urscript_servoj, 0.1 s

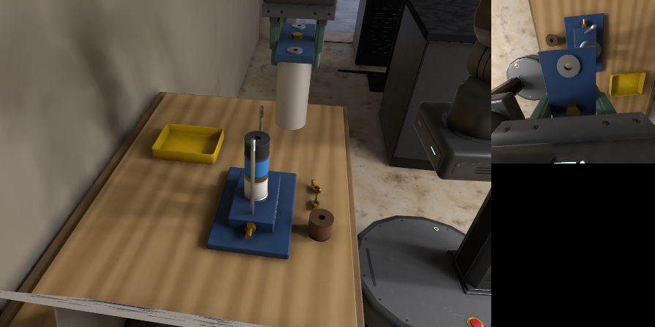R joints -34 34 59 0 88 129, 556 258 1141, 0 -1 -100, 100 -9 0, 58. Torso joints 464. Base. Camera 592 883 1408, 6 -78 -62, -100 -8 0
servoj([-0.5968, 0.5859, 1.0261, -0.0026, 1.5344, 2.2552])
rq_move(121)
set_torso([0.464])
set_base([0.000, 0.000, 0.0000])

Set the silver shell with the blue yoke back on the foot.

servoj([-0.6091, 0.6704, 0.8544, -0.0022, 1.6165, 2.2672])
rq_move(145)
set_base([0.000, 0.000, -0.0001])
